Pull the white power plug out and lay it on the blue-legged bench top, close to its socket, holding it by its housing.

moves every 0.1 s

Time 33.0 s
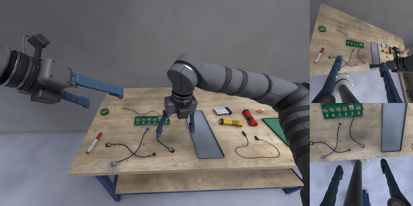C539 R525602324500600500599500513124e606555318 L465558323541573555591461485124e369557281

R500500500500500500488
R498503508502500500500
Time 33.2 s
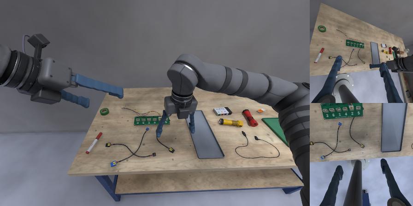C539 R525602324500600500599500513124e606555318 L465558323541573555591461485124e369557281

R496508521504501500469
R492515537508502501500
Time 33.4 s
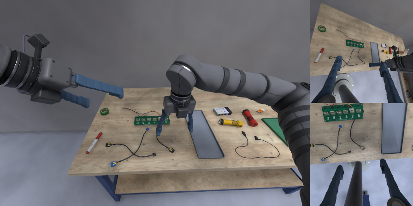C539 R524603328500600502599500513110e606555319 L465558323541573555591461485124e369557281

R489520551511502501460
R488524558512502501476e489512505
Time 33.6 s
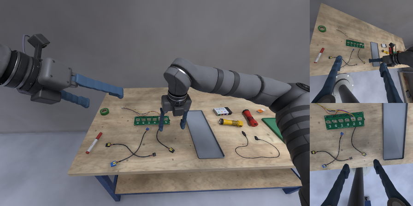C539 R522607336499600509599500511075e605556319 L465558323541573555591461485124e369557281

R487526562513503501474e487515506
R488528562514503501500e487518505
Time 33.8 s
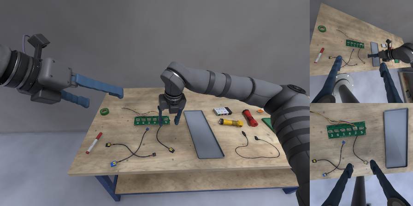C539 R520612347499599516600499509054e602558320 L465558323541573555591461485124e369557281

R488529561515503502476e487513505
R488530560515502502500e487511505
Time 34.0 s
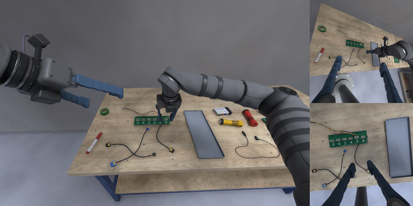C539 R518617358499597524600499508034e600560321 L465558323541573555591461485124e369557281

R488532560515502502500e486507505
R489534556514503501500e485510505
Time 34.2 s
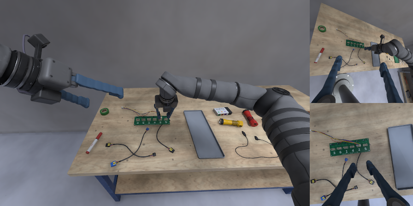C539 R516622368499595531600499506034e597562322 L465558323541573555591461485124e369557281

R491534551513503501500e486513504
R493532540511502501500e488511503
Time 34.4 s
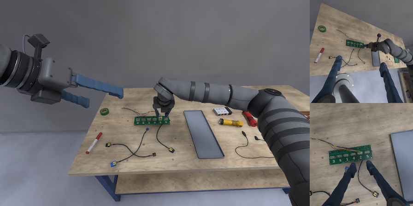C539 R514628376499593538600499504034e594564323 L465558323541573555591461485124e369557281

R496528529508501501500e492509502
R498520518505500501500
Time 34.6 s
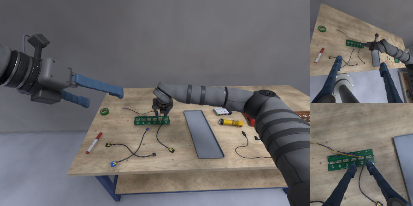C539 R514633381499591542600499503034e592565324 L465558323541573555591461485124e369557281

R499511508503500501500
hold
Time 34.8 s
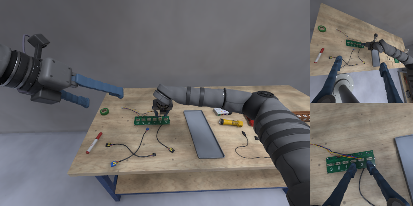C539 R514635382499590543600500504034e591566324 L465558323541573555591461485124e369557280

hold
hold
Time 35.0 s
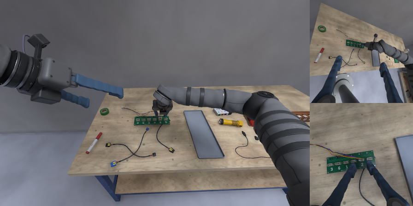C539 R513635382499590543600500504034e592566324 L465558323541573555591461485124e369557281

hold
hold
R500508504
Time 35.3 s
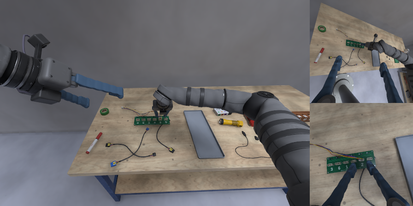C539 R513635382498590543600500504034e592567324 L465558323541573555591461485124e369557281

R500517508
R500525512
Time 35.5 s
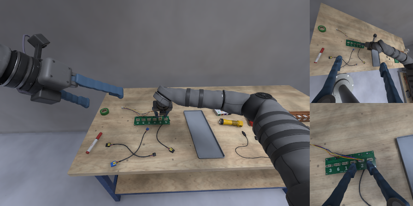C539 R513638384499590543600500503034e591568324 L465558323541573555591461485124e369557281

R499526514
R499523514
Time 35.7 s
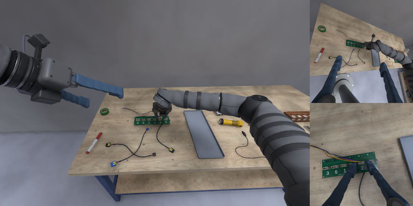C539 R513643387499590543600500504034e590570324 L465558323541573555591461485124e369557281

R499519513
R500514510
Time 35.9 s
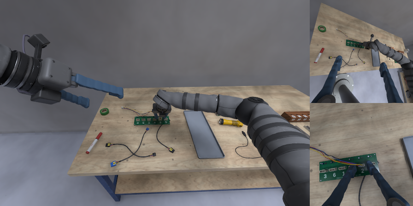C539 R513646389499590543600500504034e588572324 L465558323541573555591461485124e369557280

R500509507
R500505504
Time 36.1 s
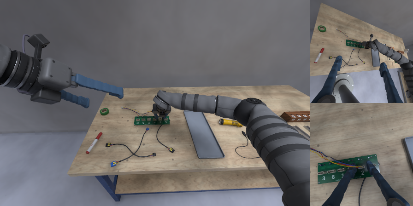C539 R513648390499590543600500504034e587574324 L465558323541573555591461485124e369557281

hold
hold
R500500500500500500475
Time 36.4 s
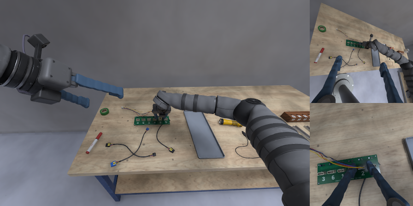C539 R513648390498590543600500504034e587574324 L465558323541573555591461485124e369557281

hold
hold
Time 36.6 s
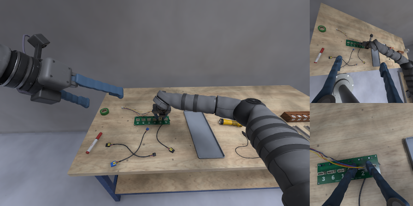C539 R513648390499590543600500504022e587574324 L465558323541573555591461485124e369557281

hold
hold
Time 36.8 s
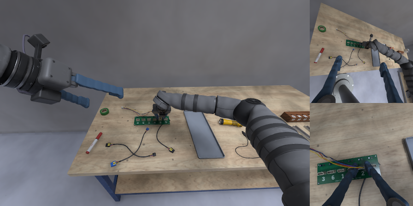C539 R513648390499590543600500504021e587574324 L465558323541573555591461485124e369557280

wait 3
R500496500
R499493501
R499489501
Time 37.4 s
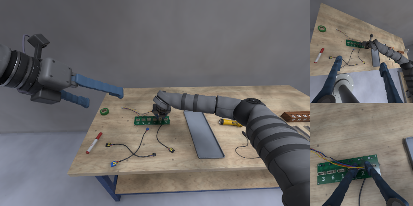C539 R513648390499590543600500504021e587574324 L465558323541573555591461485124e369557280

R498486501
R498484501
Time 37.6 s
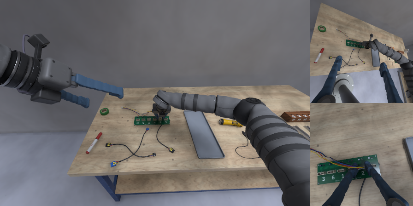C540 R513647390499591542600500503021e587573324 L465558323541573554591461485124e369557280

R498483501
hold
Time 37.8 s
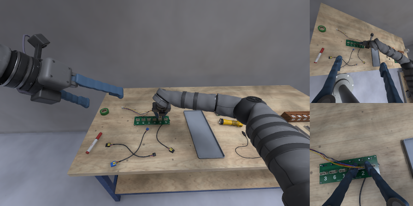C539 R512643391498590544600500504021e587572324 L465558323541573555591461485124e369557280

hold
R501503499
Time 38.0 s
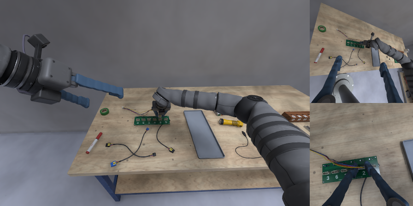C539 R512643391498590544600500504021e587571325 L465558323541573555591461485124e369557280

hold
hold
R501501499
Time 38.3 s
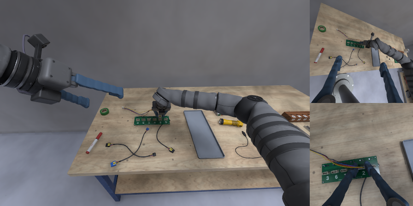C539 R513643391498590543600500504021e587571325 L465558323541573555591461485124e369557281

hold
R501498502499499500500
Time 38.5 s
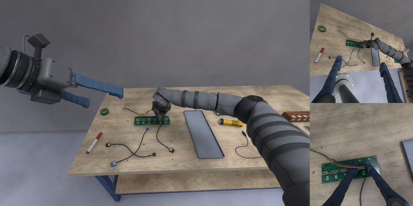C539 R513643390498590543600500504021e587571325 L465558323541573555591461485124e369557281

R501494508497496500500
R501493516495493500500
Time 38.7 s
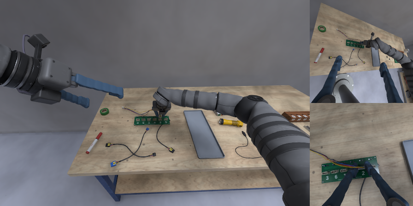C539 R513643391498591542600500505021e587571325 L465558323541573555591461485124e369557281

R501497525493491500500
R501506529493490499500
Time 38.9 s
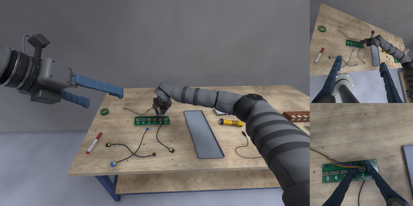C539 R513642395496592538599500510021e585570325 L465558323541573555591461485124e369557281

R500515529493490499500
R500521523495491499500
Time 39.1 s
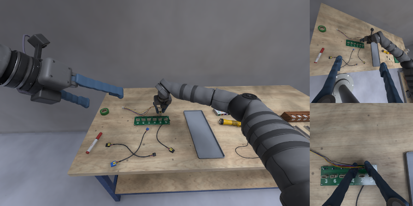C539 R513644400495594533599500516021e581570326 L465558323541573555591461485124e369557281

R500524516496494499500
R500521510498496500500
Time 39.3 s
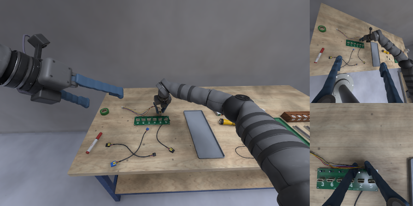C539 R513648404493595530598500521021e577572326 L465558323541573555591461485124e369557281

R499516508
R499511508
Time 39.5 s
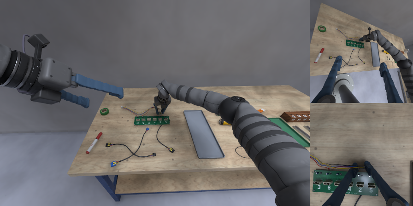C539 R513651405493595529597500522021e575574326 L465558323541573555591461485124e369557281

R498508508
R498510509
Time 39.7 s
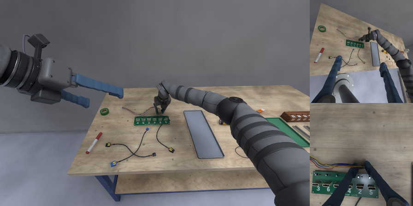C539 R513651406493595529597501523021e573574327 L465558323541573555591461485124e369557281

R498512510
R498510508
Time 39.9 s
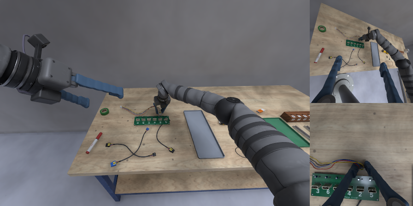C539 R512652408493595529597501523021e571575327 L465558323541573555591461485124e369557281

R498506505
R499502502
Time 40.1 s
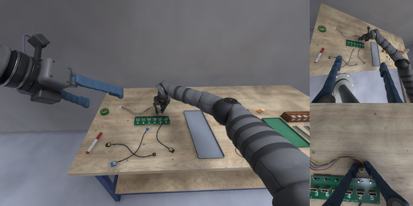C539 R512653409493595529597500523021e569575327 L465558323541573555591461485124e369557281

hold
hold
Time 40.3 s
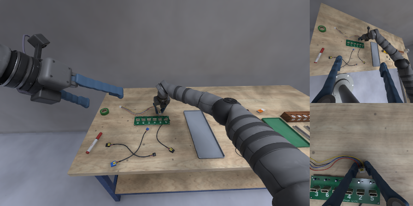C539 R512653409493595529597500523021e569575327 L465558323541573555591461485124e369557281

hold
hold
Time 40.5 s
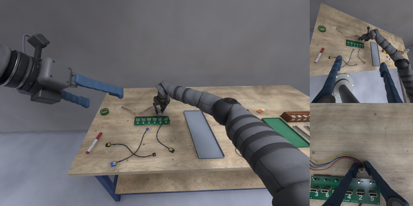C539 R512653409493595529597500523021e569575327 L465558323541573555591461485124e369557281

hold
hold
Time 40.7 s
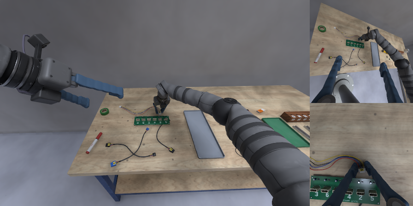C539 R512653409493595529597500523021e569575327 L465558323541573555591461485124e369557281

hold
hold
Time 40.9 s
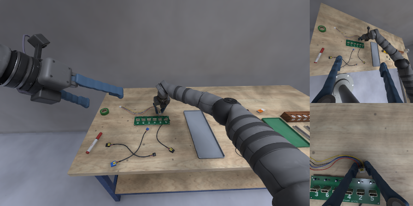C539 R512653409493595529597500523021e569575327 L465558323541573555591461485124e369557281

hold
hold
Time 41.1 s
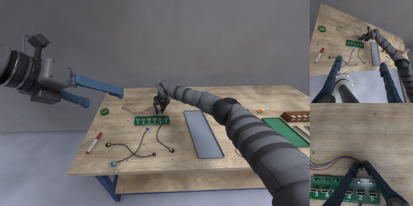C539 R512653409493595529597500523021e569575327 L465558323541573555591461485124e369557281

hold
hold
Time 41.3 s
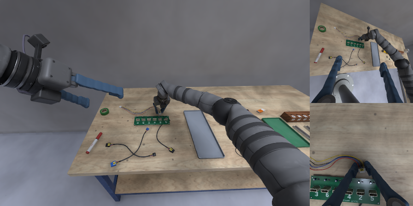C539 R512653409493595529597500523021e569575327 L465558323541573555591461485124e369557281

hold
hold
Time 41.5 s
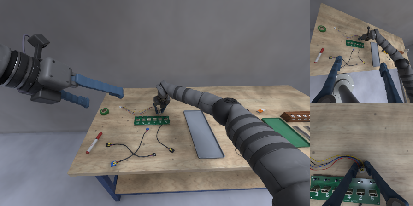C539 R512653409493595529597500523021e569575327 L465558323541573555591461485124e369557281

R500501500500500500525
hold
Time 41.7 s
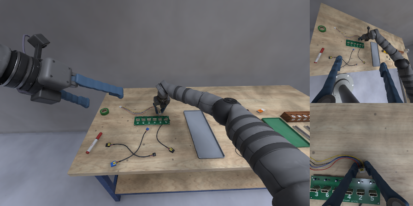C539 R512653409493595529597500523021e569575327 L465558323541573555591461485124e369557281

hold
hold
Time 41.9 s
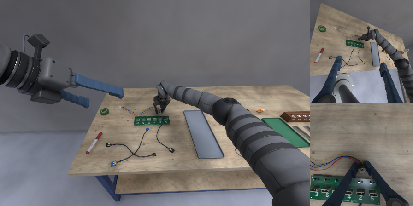C539 R512654409493595529597500523030e569576327 L465558323541573555591461485124e369557281

hold
hold
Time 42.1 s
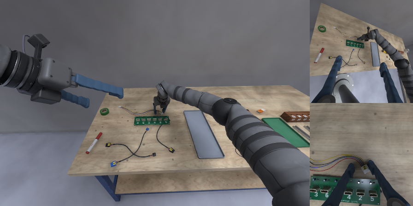C539 R512654409493595529597500523046e569576327 L465558323541573555591461485124e369557280

R500497498501500500500
R501491494502500500500
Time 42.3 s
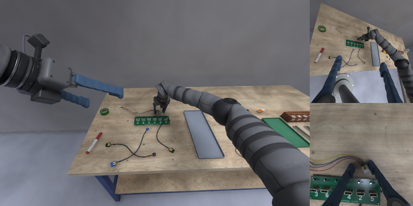C539 R512654409493595529597500523046e569576327 L465558323541573555591461485124e369557281

R503481488503500500500e525494499
R505470482504500501500
